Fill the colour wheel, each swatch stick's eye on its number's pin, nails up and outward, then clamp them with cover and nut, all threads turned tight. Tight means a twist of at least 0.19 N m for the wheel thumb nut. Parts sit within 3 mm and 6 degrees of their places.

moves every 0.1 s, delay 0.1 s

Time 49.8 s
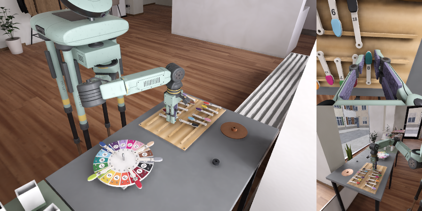C534 R518665470500600500439500421023e436608432

R501500501
R501500501
hold
hold
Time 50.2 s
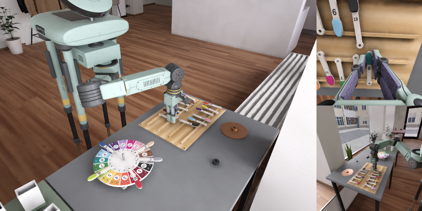C534 R518666470501600500439500421016e436609432

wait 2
R500498500
R500496500
R500493500
R499490499500501500500
R495487496500502500500
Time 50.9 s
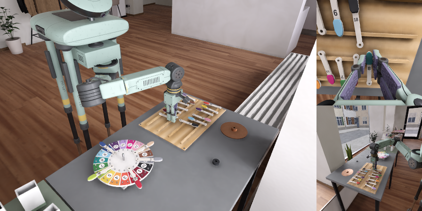C534 R518664470501600500439500421016e436608432

R490485491500505500500
R482484484500510501500
R474485477500517501500
R466488471500524500500
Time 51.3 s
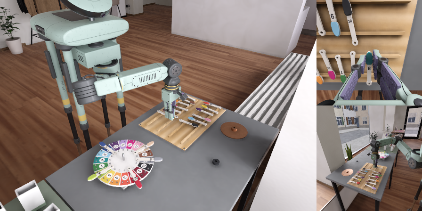C534 R514658467501600500434500425016e430605433

R461491467500531500500
R459493464500536501500e449495512
R457494462500540501500e450495516
R457495463500541501500
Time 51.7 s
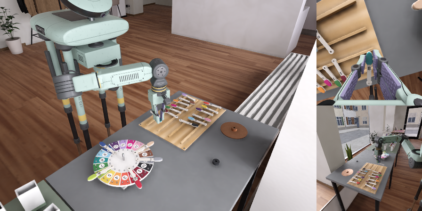C534 R499654453501600500409501459016e410602437

R456494462500541500500e456497520
R458494463500540500500e461509514
R456495461500542500500e463509516
R457496462500541501500e468500520
